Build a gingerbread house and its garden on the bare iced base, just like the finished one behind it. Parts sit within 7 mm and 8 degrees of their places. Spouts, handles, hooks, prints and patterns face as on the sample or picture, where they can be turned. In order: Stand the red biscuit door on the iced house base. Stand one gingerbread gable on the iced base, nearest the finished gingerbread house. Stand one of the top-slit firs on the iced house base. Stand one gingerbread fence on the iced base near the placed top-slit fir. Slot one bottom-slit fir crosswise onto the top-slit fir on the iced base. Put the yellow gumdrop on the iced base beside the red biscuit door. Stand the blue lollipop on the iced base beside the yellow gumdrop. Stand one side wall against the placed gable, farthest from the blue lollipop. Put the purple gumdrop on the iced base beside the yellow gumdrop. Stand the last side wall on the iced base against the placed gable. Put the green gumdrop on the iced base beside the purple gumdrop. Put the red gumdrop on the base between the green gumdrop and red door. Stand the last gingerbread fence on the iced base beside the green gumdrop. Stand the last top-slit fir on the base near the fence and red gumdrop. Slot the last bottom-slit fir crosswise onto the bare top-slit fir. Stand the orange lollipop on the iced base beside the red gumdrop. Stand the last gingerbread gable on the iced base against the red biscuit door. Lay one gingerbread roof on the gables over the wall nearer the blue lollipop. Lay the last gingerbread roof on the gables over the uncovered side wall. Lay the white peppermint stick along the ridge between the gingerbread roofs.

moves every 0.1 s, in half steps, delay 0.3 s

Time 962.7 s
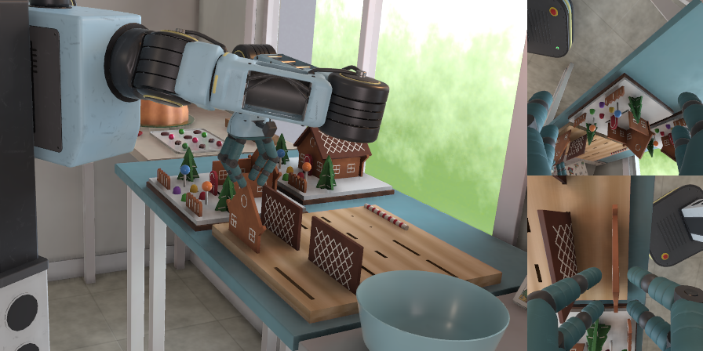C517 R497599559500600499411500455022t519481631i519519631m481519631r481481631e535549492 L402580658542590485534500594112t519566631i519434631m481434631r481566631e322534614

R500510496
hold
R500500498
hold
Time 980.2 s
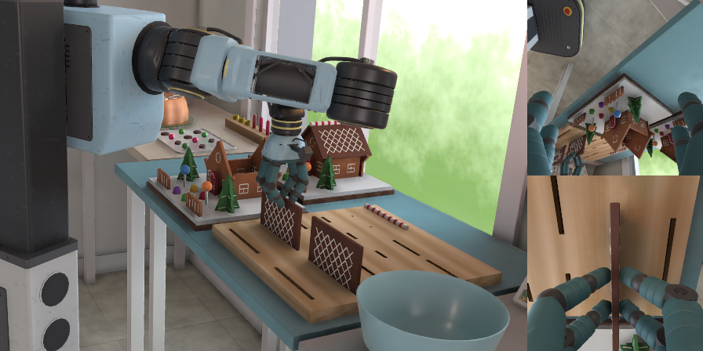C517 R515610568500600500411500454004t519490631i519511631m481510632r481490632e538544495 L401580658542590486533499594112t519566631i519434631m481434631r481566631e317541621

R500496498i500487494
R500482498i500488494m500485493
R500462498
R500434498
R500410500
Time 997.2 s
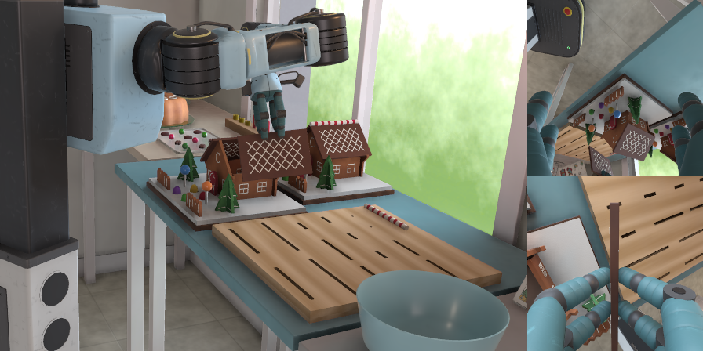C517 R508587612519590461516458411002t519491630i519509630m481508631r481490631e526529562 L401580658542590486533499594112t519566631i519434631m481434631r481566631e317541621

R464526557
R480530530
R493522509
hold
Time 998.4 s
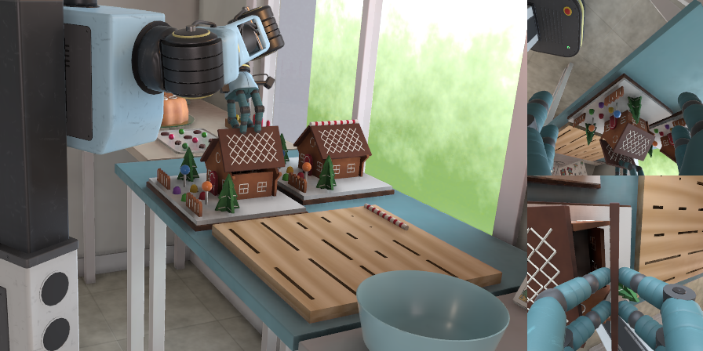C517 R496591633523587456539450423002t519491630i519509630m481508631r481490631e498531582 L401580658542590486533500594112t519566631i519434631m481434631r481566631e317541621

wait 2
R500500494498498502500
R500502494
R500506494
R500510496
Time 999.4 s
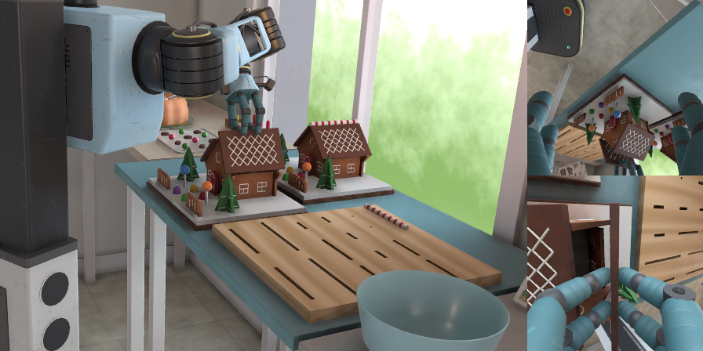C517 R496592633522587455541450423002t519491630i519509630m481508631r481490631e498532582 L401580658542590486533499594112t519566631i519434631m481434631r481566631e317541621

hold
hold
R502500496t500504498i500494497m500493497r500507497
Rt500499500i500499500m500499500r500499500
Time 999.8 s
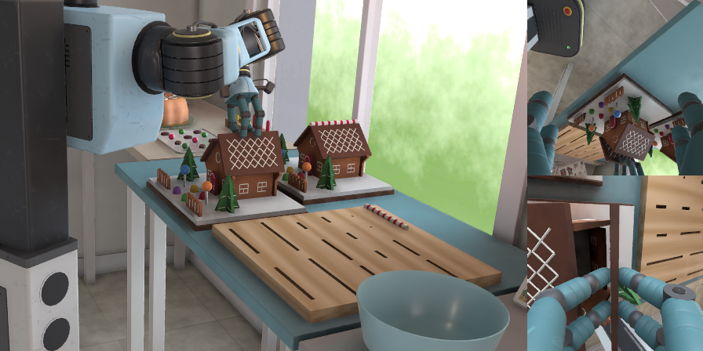C517 R496593633523587455541450423002t519490630i519509630m481508631r481490631e498533582 L401580658542590486533499594112t519566631i519434631m481434631r481566631e317541621

Rt500498500i500502500m500502500r500498500
Rt500497500i500503500m500503500r500497500
R500498496
hold
R500498498502500502500
R498496502508500505500
R496496506515500507500
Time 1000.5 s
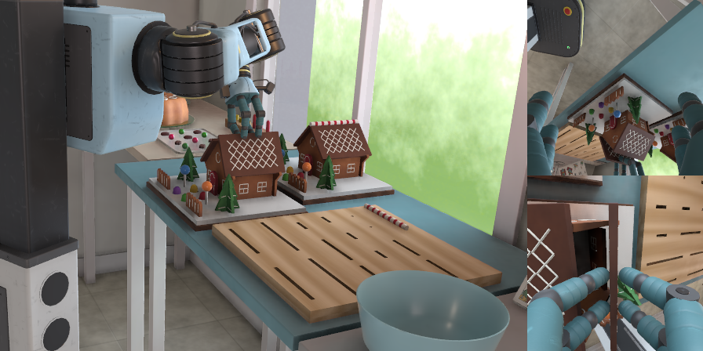C517 R496593633523587455540450423008t519487630i519512631m481511631r481487631e498533582 L401580658542590486533499594112t519566631i519434631m481434631r481566631e317541621

R495494508519500509500
R494492506521500509500
R494490506519500511500
R496486504519500511500
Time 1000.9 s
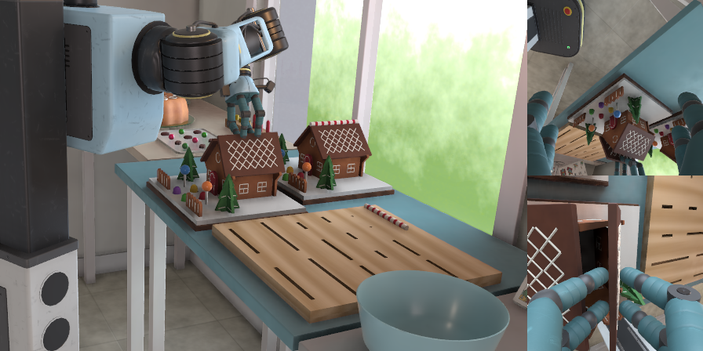C517 R496593634520589460542455421009t519487630i519512631m481512631r481486631e500532582 L401580658542590486533499594112t519566631i519434631m481434631r481566631e317541621

R498478502521500513500t500501500
R500472498523500512500i500501500m500502500
R500472496523500512500t500499500i500502500
R502478494519500511500m500502500r500499500
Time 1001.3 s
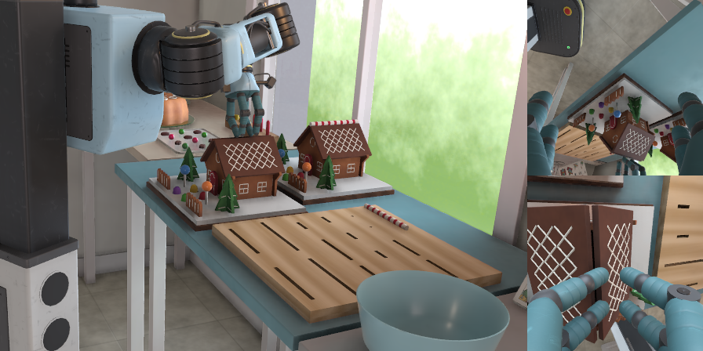C517 R495592636515594470544467417009t519487630i519512631m481512631r481486631e505529579 L401580658542590486534499594112t519566631i519434631m481434631r481566631e317541621

Rt500498501m500502500
R502494496
hold
R500498498
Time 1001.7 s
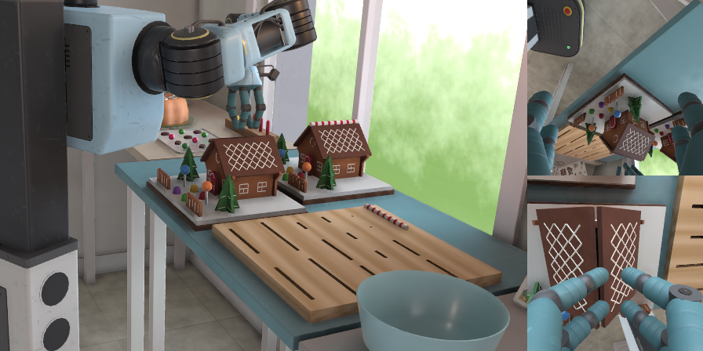C517 R495588636509598483546481413011t519486630i519514631m481513631r481486631e513525573 L401580658542590486534499594112t519566631i519434631m481434631r481566631e317541621

hold
R500494496t500497500i500504500m500503500r500496500
R502484496
R502474496t500497500m500503500r500497500
R502470498
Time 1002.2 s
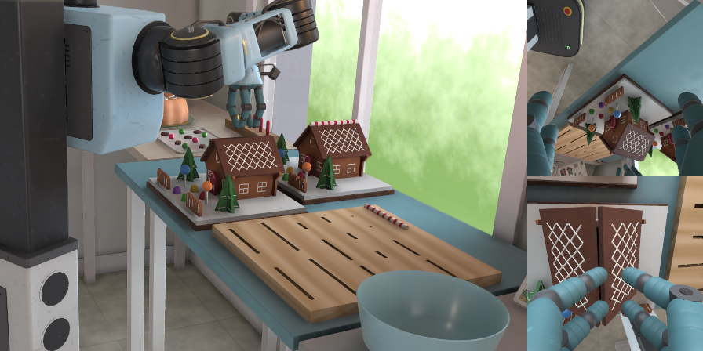C517 R495587636508598483546482413012t519485631i519514631m481515631r481485631e514525572 L401580658542590486533500594112t519566631i519434631m481434631r481566631e317541621

R500476498
hold
R500494496
hold
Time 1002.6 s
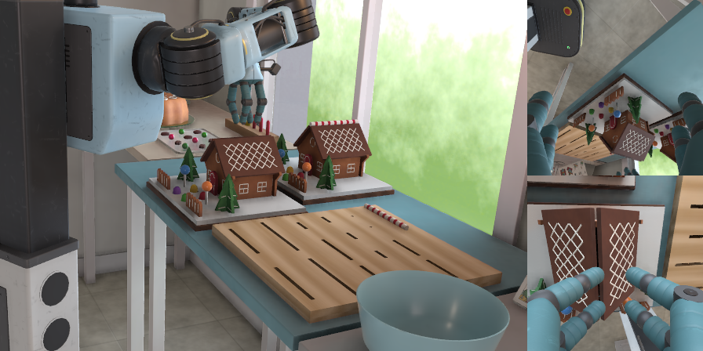C517 R495584636508598483546482413019t519482631i519518631m481517631r481482631e514523572 L401580658542590486534499594112t519566631i519434631m481434631r481566631e317541621

hold
hold
Rt500498501i500503501m500503501r500497501
Rt500486504i500514504m500514504r500486504
Rt500469504i500531504m500531504r500469504
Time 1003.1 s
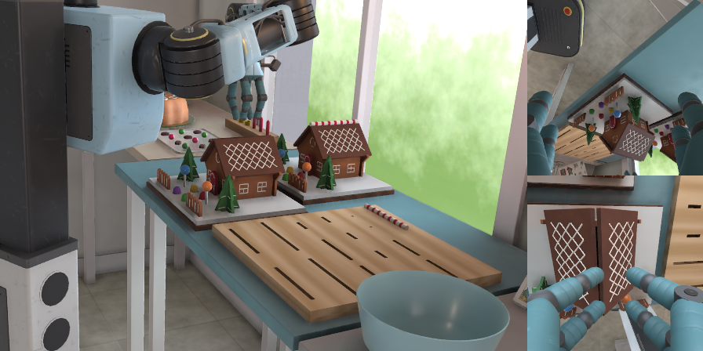C517 R495582636508598483546482413020t519482631i519518631m481518631r481482631e514523572 L401580658542590486533499594112t519566631i519434631m481434631r481566631e317541621

Rt500461500i500542500m500542500r500458500
Rt500465496i500537497m500537497r500463497
hold
Rt500490497
hold
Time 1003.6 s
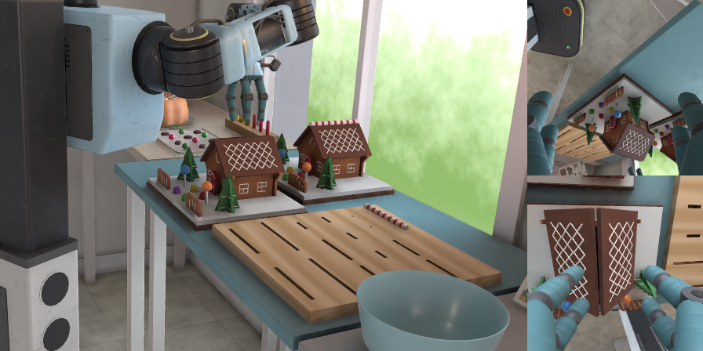C517 R495582636508598483546482413070t519456636i519542635m481542636r481458635e514523572 L401580658542590486533499594112t519566631i519434631m481434631r481566631e317541621

Rm500502499
R510496493500502500500t500512500i500489500m500489500r500511500
R527492486500504500500m500489500
R548496476502512498500t500511500i500489500m500489500
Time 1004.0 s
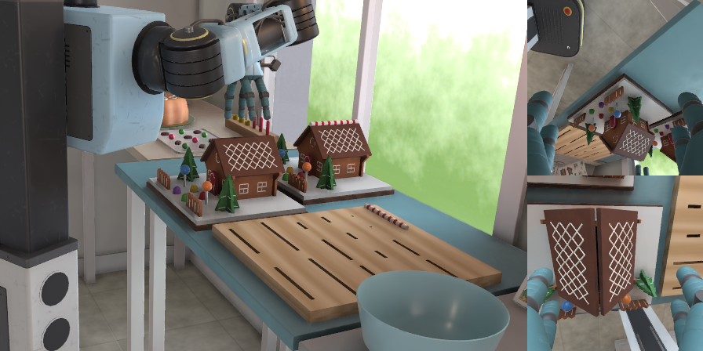C517 R495582636508598483546482413112t519435631i519565631m481565632r481435632e514523572 L401580658542590486533499594112t519566631i519434631m481434631r481566631e317541621

R566506469502526498500t500510499i500490499m500491499r500509499
R576518466504538496500t500511497i500490499m500491499r500509499
R578526466504544496500t500511493i500490497m500490498r500510499
R576530466504546496500t500515486i500489490m500489492r500511492
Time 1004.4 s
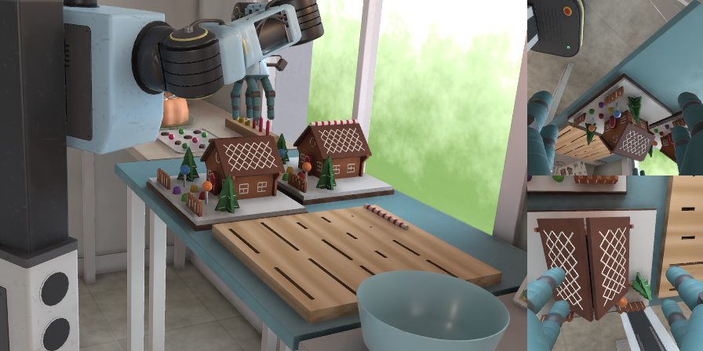C517 R500582634508598483542482411091t519447631i519554632m481554632r481445632e516522570 L401580658542590486533499594112t519566631i519434631m481434631r481566631e317541621

R576530466504546496500t500516483i500485484m500487486r500512486e533506463
R576530466504546496500t500513486i500484483m500484482r500516482
R576530466504546496500t500509490i500487486m500487485r500513485
R576530466504546496500t500508495i500491490m500490489r500511489
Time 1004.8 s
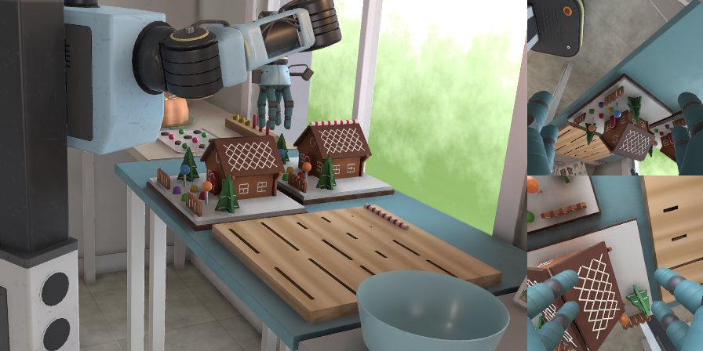C517 R513586628506599484518483403062t519463622i519542627m481542628r481457628e523524563 L401580658542590486533499594112t519566631i519434631m481434631r481566631e317541621

R576530466504546496500t500503498i500492495m500491494r500509494
R576530466506546496500t500504500i500496498m500492497r500508497
R576530466506546496500t500503500i500496499m500497498r500503498
R576530466506546496500i500496499m500497499r500503499
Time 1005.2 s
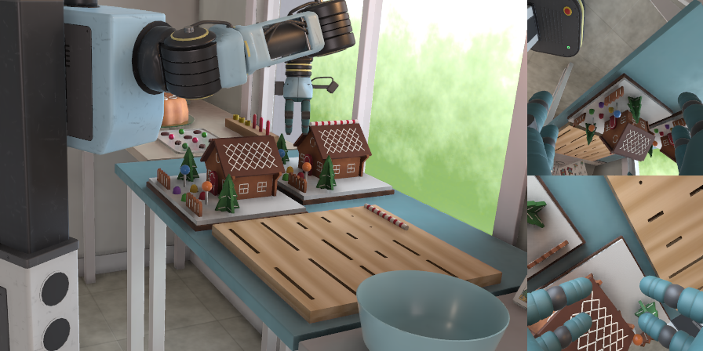C517 R526591623503599485490485402034t519476609i519526611m481527611r481473612e529525557 L401580658542590486533499594112t519566631i519434631m481434631r481566631e317541621

R576530466506546496500t500502499m500497498r500503498
R576530464508546497500t500503498i500494497m500494497r500506497
R576530464508546497500t500501500i500499500m500499500r500502500
R576530464508546497500t500500501r500500501
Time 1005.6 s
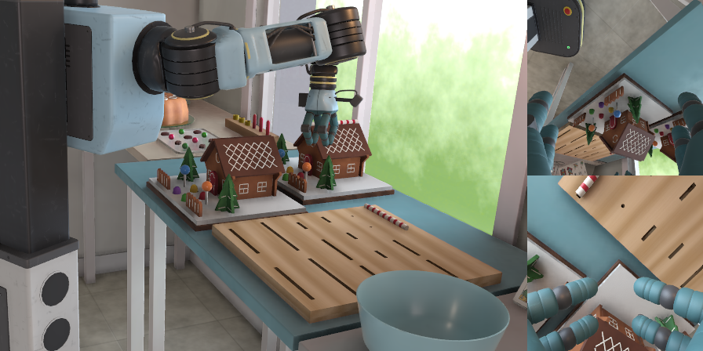C517 R539597618502599487463488408026t519480609i519521609m481522609r481478609e533528550 L401580658542590486533499594112t519566631i519434631m481434631r481566631e317541621

R576530466508544497500t500499501
R576532466508544497500
R574532467508546497500
R572536467510546495500
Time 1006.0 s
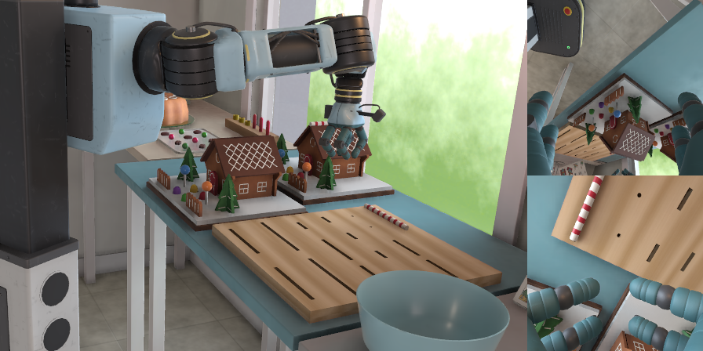C517 R552602613500600491439493421022t519481609i519519608m481519608r481481609e536531544 L401580658542590486533499594112t519566631i519434631m481434631r481566631e317541621

R568540469510546495500
R564556471508540497500
R558574474506530498500e499536510
R547584479504516498500e493538517
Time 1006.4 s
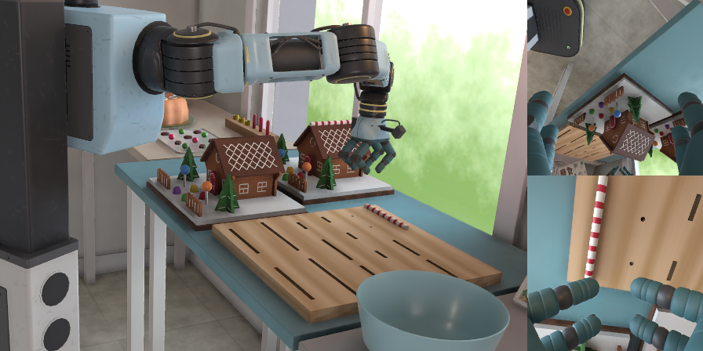C517 R563607608499600495422496437023t519480609i519520609m481520609r481480609e538534540 L401580658542590486533499594112t519566631i519434631m481434631r481566631e317541621

R529582486
R514562493502502498500
R504536496
hold
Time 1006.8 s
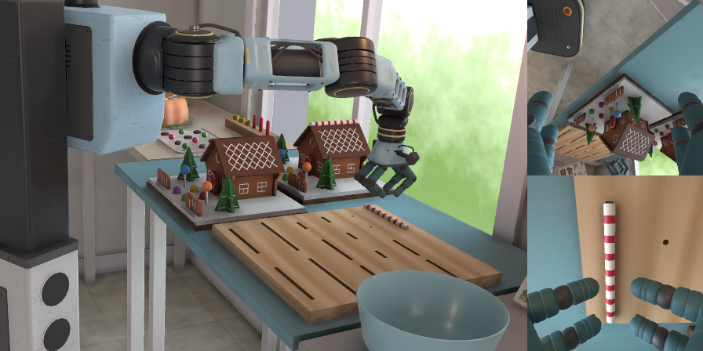C517 R574621603500600499411499454023t519480609i519520609m481520609r481480609e539540540 L402580658542590486533499594112t519566631i519434631m481434631r481566631e317541621

hold
hold
hold
hold
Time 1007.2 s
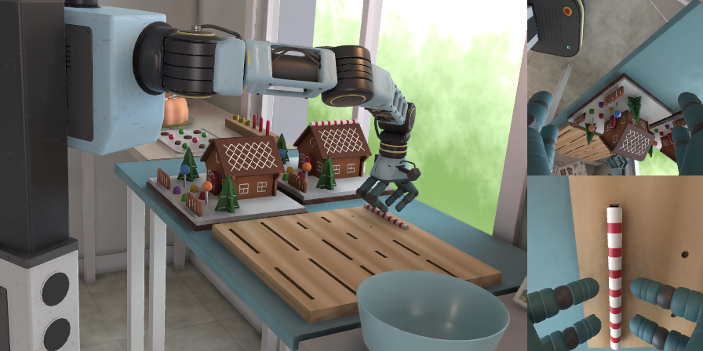C517 R576627603500600500411500455023t519480609i519520609m481520609r481480609e538544542 L401580658542590486533499594112t519566631i519434631m481434631r481566631e317541621

hold
R496498500
hold
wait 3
R500510496
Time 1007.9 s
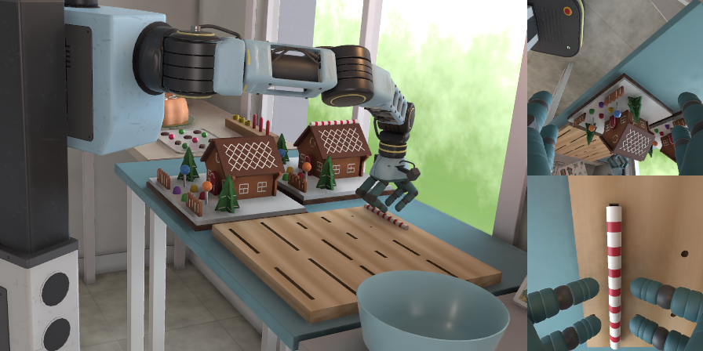C517 R575627603500600500411500455023t519480609i519520609m481520609r481480609e538544542 L401580658542590486533499594112t519566631i519434631m481434631r481566631e317541621

R502522494
R502530494
R502526496
R500516498
hold
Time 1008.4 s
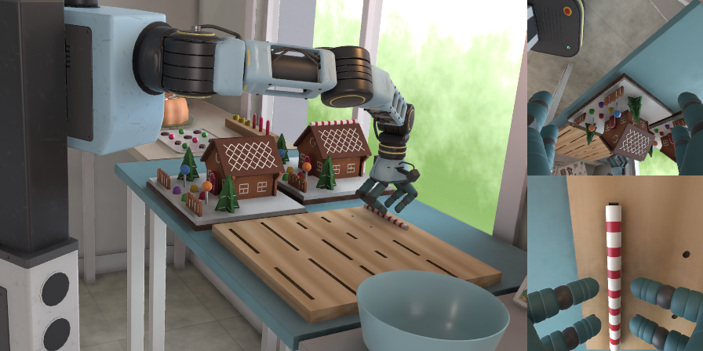C517 R575629603500600500411500455023t519480609i519520609m481520609r481480609e538545543 L401580658542590486533499594112t519566631i519434631m481434631r481566631e317541621

hold
hold
R498502498
R498504498
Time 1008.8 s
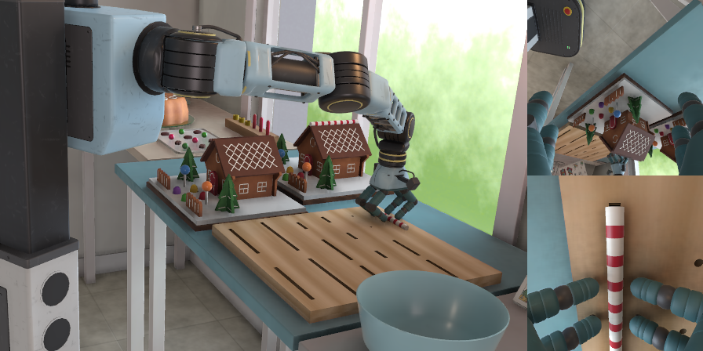C517 R576632603500600500411500455023t519480609i519520609m481520609r481480609e537547544 L401580658542590486533499594112t519566631i519434631m481434631r481566631e317541621

R498506498
R500498498
hold
Rt500499500
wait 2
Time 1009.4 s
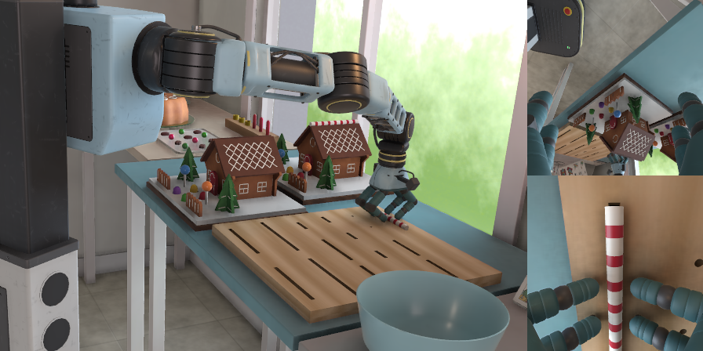C517 R576632603500600500411500455023t519480609i519519609m481520609r481480609e537547544 L401580658542590486533499594112t519566631i519434631m481434631r481566631e317541621

hold
R498500496t500505500i500495500m500495500r500505500
hold
Rt500505500r500505500
Rt500505500i500495500m500495500r500505500
Rt500505500i500495500m500495500r500505500
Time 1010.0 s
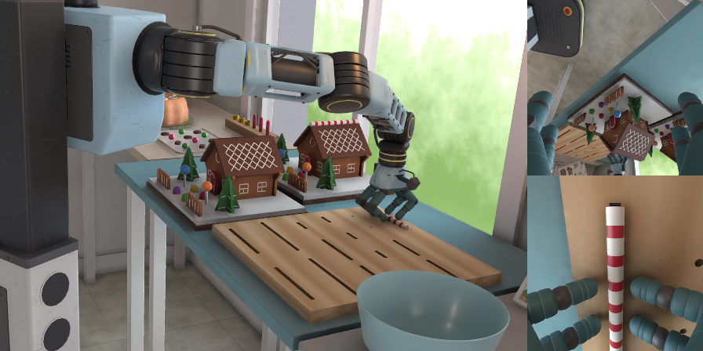C517 R576632603500600500411500455023t519480609i519519609m481520609r481481609e537547544 L401580658542590486533499594112t519566631i519434631m481434631r481566631e317541621

Rt500505500i500495500r500505500
Rt500505500i500495500m500495500r500505500
Rt500500499i500499500m500499500r500501500
Rt500502498i500496497m500496497r500503497
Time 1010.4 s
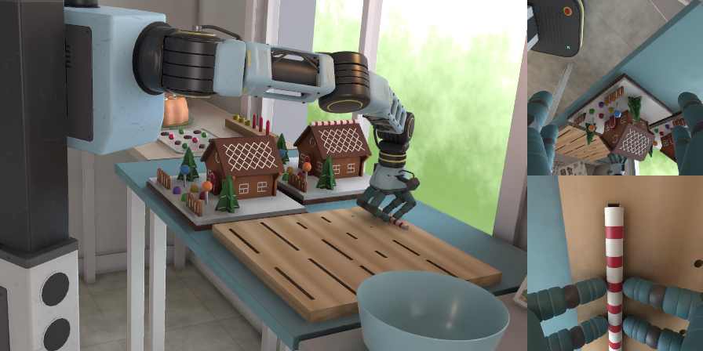C517 R576632603500600500411500455010t519487609i519513609m481513609r481487609e537547544 L401580658542590486533499594112t519566631i519434631m481434631r481566631e317541621

hold
R496492500
R486468503500500502500m500497498
R471448508500496502500
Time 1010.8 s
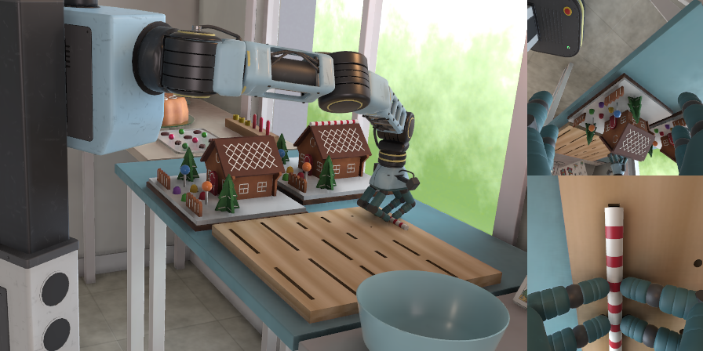C517 R576632603500600500411500455006t519489609i519511609m481511609r481489609e537547544 L401580658542590486533499594112t519566631i519434631m481434631r481566631e317541621

R449440518500482502500
R432444525500468500500
R422450532500458500500
R420458534500454500500
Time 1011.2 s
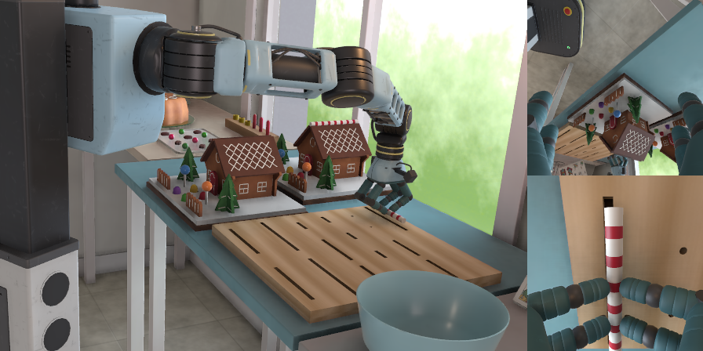C517 R573627604500600500411500454006t519489609i519511609m481511608r481489608e538544542 L402580658542590486534500594112t519566631i519434631m481434631r481566631e317541621

R418462534500452502500
R418466534500450502500
R418466532500450502500
R418466532500450502500
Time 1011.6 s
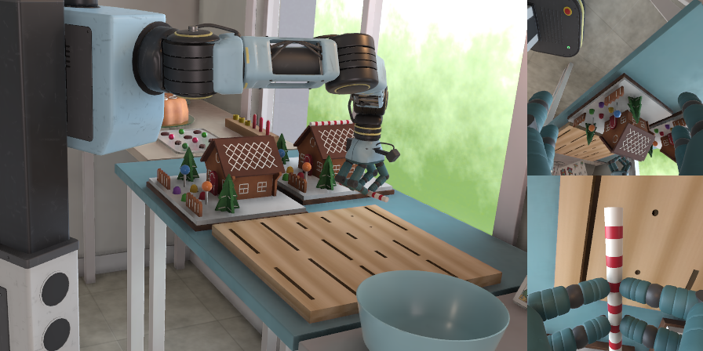C517 R560619609500600500425500434006t519489609i519511609m481511608r481489608e539538540 L401580658542590486534499594112t519566631i519434631m481434631r481566631e317541621

R416464534500450502500
R416466534500450502500
R418466534500452500500e484482533
R418466534500452500500e482482533
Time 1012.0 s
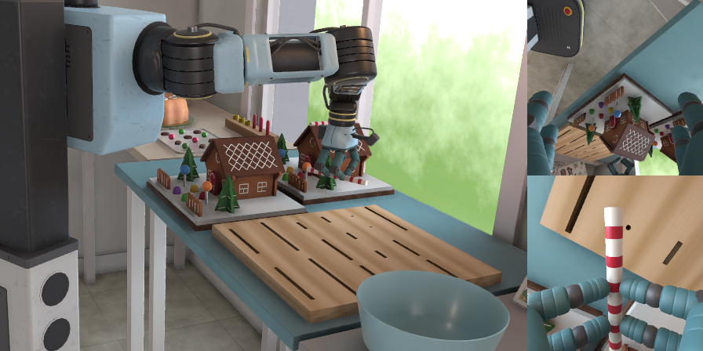C517 R546613615500600500448500415006t519489609i519511609m481511608r481489608e538535542 L401580658542590486534499594112t519566631i519434631m481434631r481566631e317541621

R418466532500452500500e481480536
R418466532500450502500e479484538
R420466532500450502500
R420466534500450502500
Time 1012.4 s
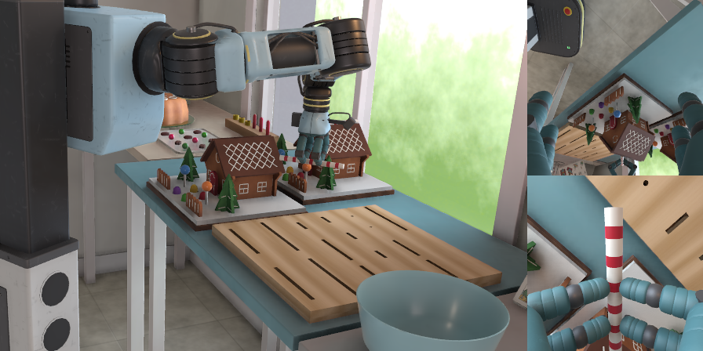C517 R532608622500600500475500403006t519489609i519511609m481511608r481489608e535532547 L401580658542590486533499594112t519566631i519434631m481434631r481566631e317541621

R418464534500452500500
R418464534500452500500
R418466532500452500500
R418468532500452502500
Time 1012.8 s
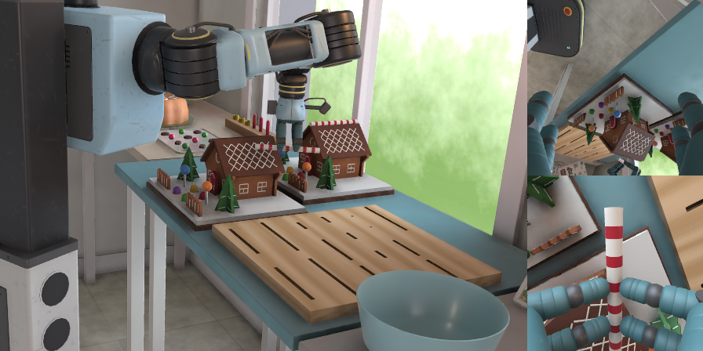C517 R518602628500600499505499400006t519489609i519511609m481511608r481489608e532529553 L401580658542590486533499594112t519566631i519434631m481434631r481566631e317541621

R418472532500454502500
R422482530502462502500
R440502524502476500500
R459514515
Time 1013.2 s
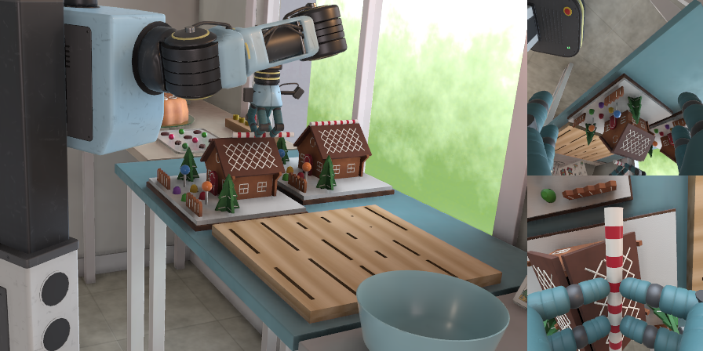C517 R504596634500600499533499406006t519489609i519511609m481511608r481489608e526528561 L401580658542590486533499594112t519566631i519434631m481434631r481566631e317541621

R480516505
R494508500
R500502498500500502500
hold
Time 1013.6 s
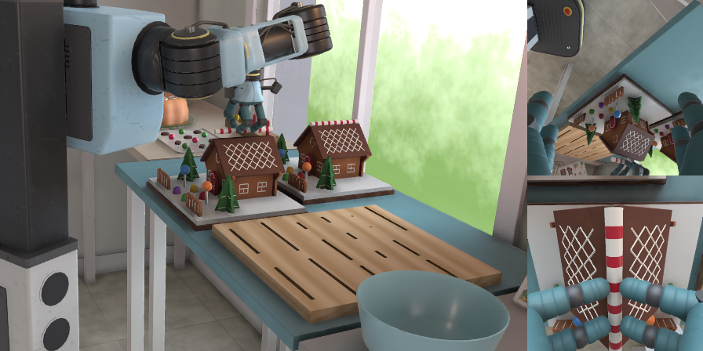C517 R493596638500600499546499411006t519489609i519511609m481511608r481489608e520528567 L401580658542590486533499594112t519566631i519434631m481434631r481566631e317541621

hold
hold
hold
R502498496
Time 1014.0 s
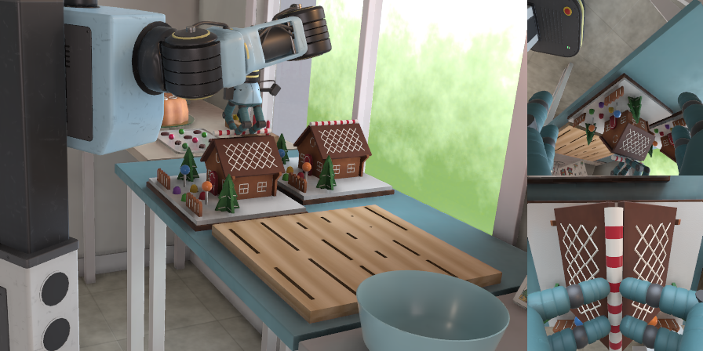C517 R493597639500600499546500411006t519489609i519511609m481511608r481489608e520529568 L401580658542590486534499594112t519566631i519434631m481434631r481566631e317541621

R504498494
hold
hold
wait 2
R502502498502500498500
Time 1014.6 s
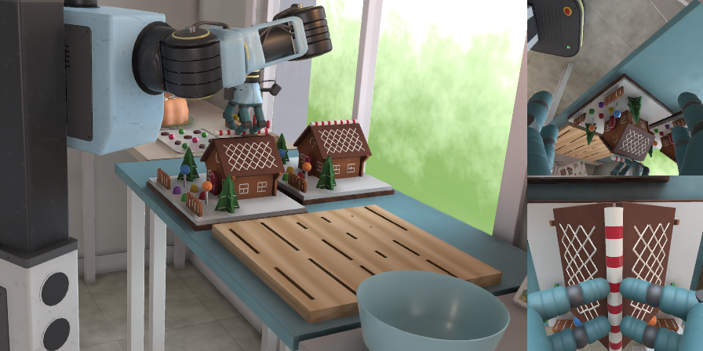C517 R493597638500600499546500411006t519489609i519511609m481511608r481489608e520529568 L401580658542590486533499594112t519566631i519434631m481434631r481566631e317541621

hold
R504504498502502498500
R502504498
R502506498
R500506498
R500504498
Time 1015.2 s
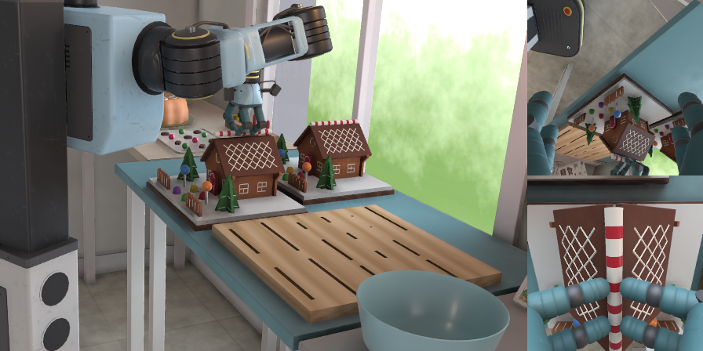C517 R494597638501600500546500411006t519489609i519511609m481511608r481489608e520529568 L401580658542590486533499594112t519566631i519434631m481434631r481566631e317541621

hold
hold
hold
Rt500501499i500498498m500499499r500502499
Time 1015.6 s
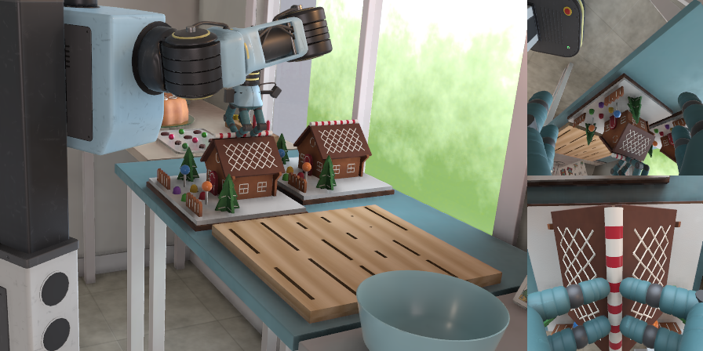C517 R494599639501600500545500411006t519489609i519511609m481511608r481489608e520529568 L401580658542590486533499594112t519566631i519434631m481434631r481566631e317541621

Rt500501500i500499500m500499500r500501500
Rt500498500i500502500m500502500r500498500
Rt500496500i500504500m500504500r500496500
Rt500491500i500509500m500508500r500492500
Rt500486502i500514502m500514502r500486502
R502500496t500489502r500488502
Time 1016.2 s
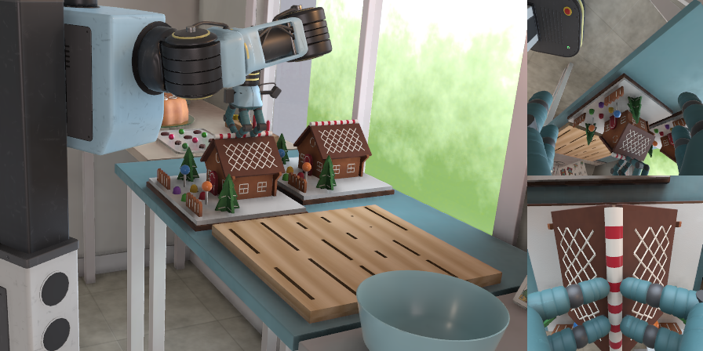C517 R494599639501600500545500411007t519488609i519512609m481512609r481488609e520529568 L401580658542590486533499594112t519566631i519434631m481434631r481566631e317541621

hold
hold
Rm500501500r500499500
R500492498
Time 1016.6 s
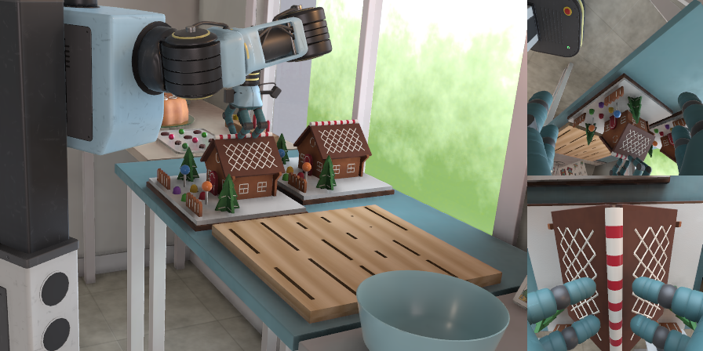C517 R494599639501600500545500411031t519476610i519523610m481523610r481477610e520529568 L401580658542590486533499594112t519566631i519434631m481434631r481566631e317541621

R500472498
R500444498
R500416496
R499398488e497450488
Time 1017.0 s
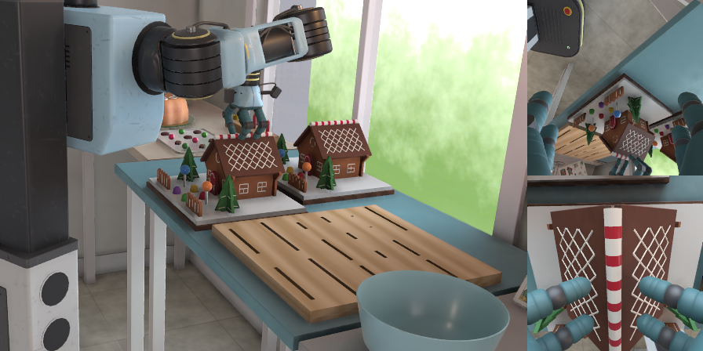C517 R494598639501600500545500411036t519474611i519526611m481526611r481474611e520529568 L401580658542590486533499594112t519566631i519434631m481434631r481566631e317541621

R496396470
R494408444
R490434417
R489458401
